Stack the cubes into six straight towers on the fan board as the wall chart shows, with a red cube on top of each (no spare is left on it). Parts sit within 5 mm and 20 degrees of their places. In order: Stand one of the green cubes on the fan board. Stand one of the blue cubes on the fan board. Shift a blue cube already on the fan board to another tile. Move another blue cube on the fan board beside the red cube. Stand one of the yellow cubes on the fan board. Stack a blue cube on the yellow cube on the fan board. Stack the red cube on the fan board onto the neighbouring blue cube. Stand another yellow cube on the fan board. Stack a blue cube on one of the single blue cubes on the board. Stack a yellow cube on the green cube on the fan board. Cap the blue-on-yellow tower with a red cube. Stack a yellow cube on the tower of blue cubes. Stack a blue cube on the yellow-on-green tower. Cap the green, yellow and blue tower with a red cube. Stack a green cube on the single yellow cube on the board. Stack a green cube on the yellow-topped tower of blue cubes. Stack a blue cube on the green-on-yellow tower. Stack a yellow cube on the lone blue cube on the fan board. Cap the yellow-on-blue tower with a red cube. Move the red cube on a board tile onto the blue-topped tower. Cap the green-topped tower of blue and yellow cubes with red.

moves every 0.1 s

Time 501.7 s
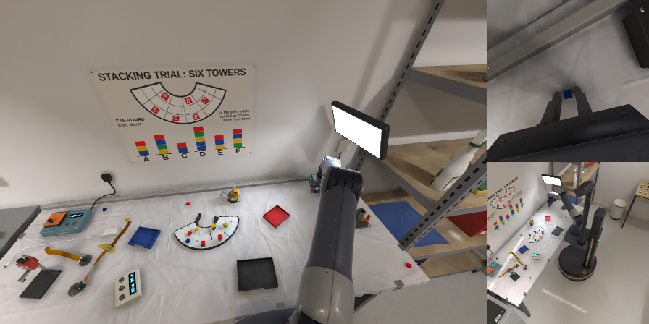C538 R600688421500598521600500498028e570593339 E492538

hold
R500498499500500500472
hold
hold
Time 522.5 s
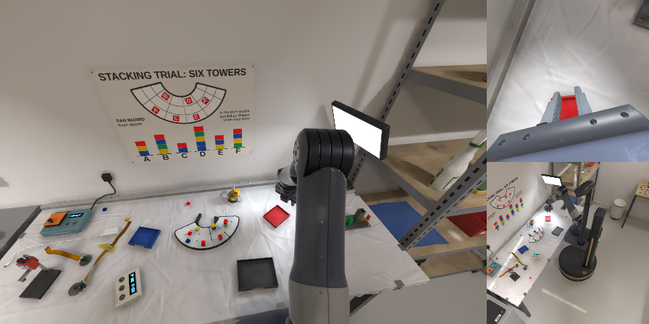C538 R559672390522594525575500434028e540553320 E492538

R552505514499506500500
R552505513500506500500
R551505513500505501500
R551506513500505501500
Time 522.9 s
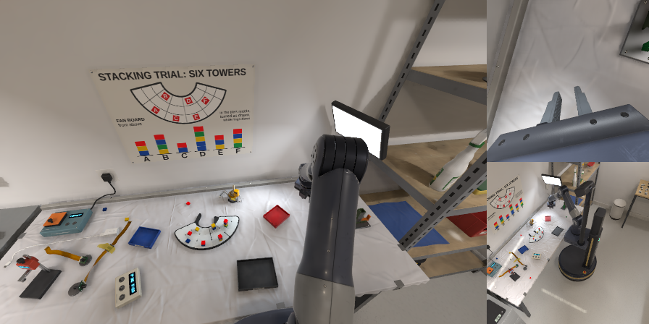C538 R582675396522595522569500428028e552559325 E492538

R551507513500506500500
R551506514500506500500
R550507513500505500500
R550507512499505500500
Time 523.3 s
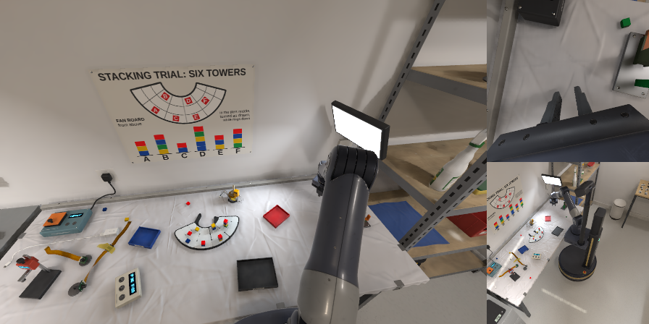C538 R605679402523595519563500422028e564569329 E492538

R550506509499505500500
R550501499500504500500
R551497487
R549495479
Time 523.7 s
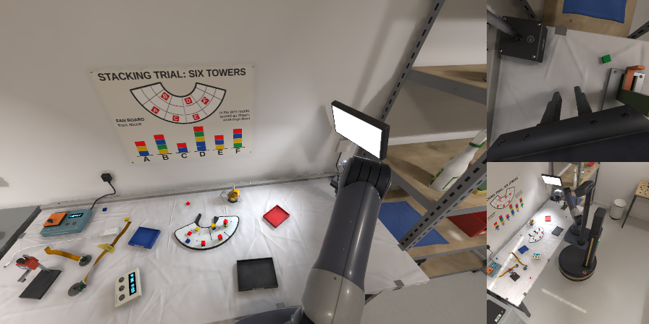C538 R626679400524596517559500419028e575578329 E492538

R547497476
R545499476
R540501478
R527503485
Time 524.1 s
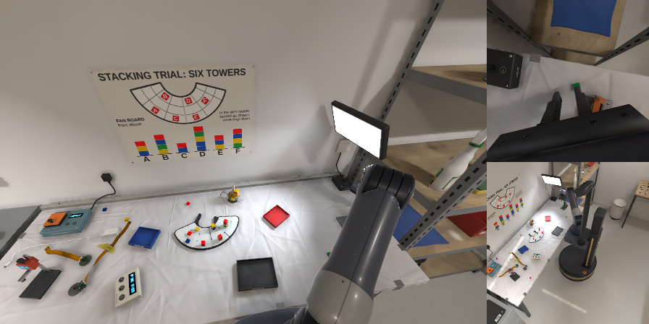C538 R645680391523596517559500419028e585580324 E492538

R516504491
R507503496
hold
R499499499
hold
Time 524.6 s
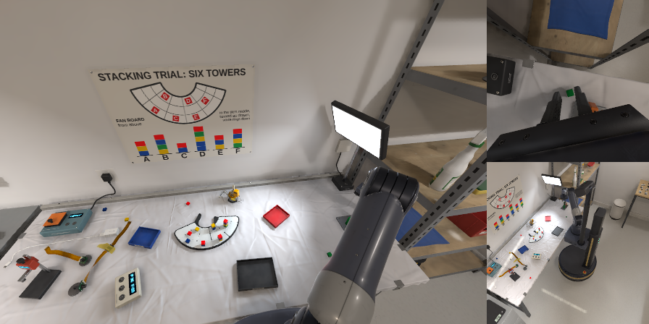C538 R648681389524596517559500419028e588582323 E492538

hold
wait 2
R498499499
hold
hold
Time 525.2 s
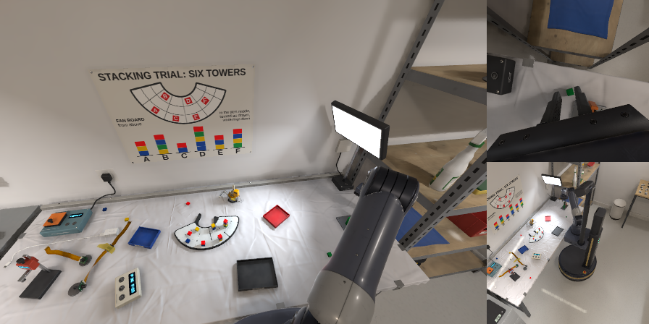C538 R647681389524596517559500419028e588581323 E492538

hold
R500503499
R500507499
R500510498
R500510498500499500500
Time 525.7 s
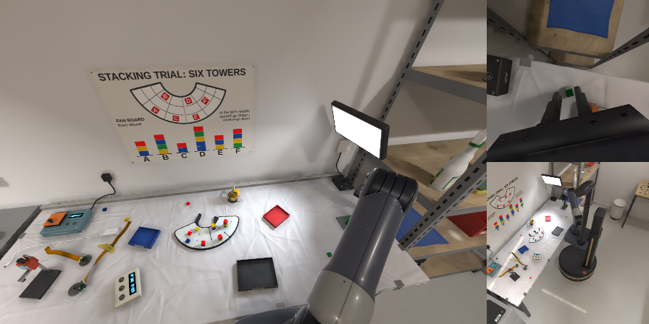C538 R647684389524596517559500419028e588583323 E492538

R500510499
R500508499
R499505499
R499502499
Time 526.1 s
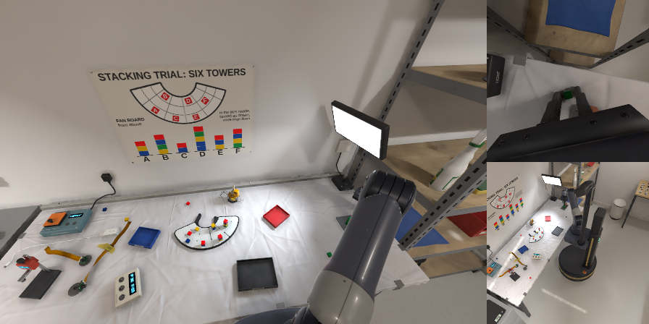C538 R647688389523596517560500420028e589585324 E492538

hold
hold
R500499500501500500472
hold
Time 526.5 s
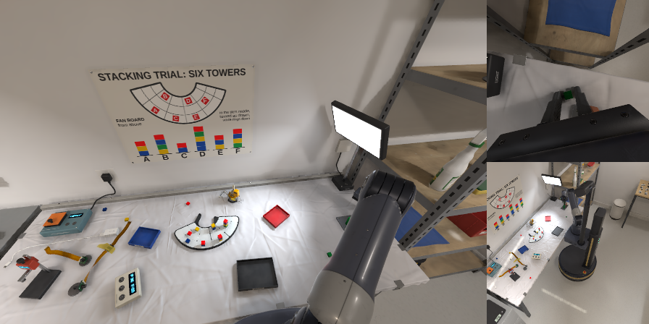C538 R647688389523596518560500420023e589585324 E492538

hold
R499499499
hold
hold
hold
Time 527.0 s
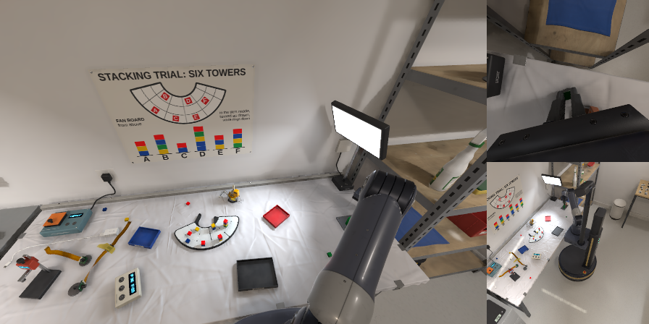C538 R647688389523596518560500420014e589585324 E492538

R500492499
R498484500
R488477505
R476477511
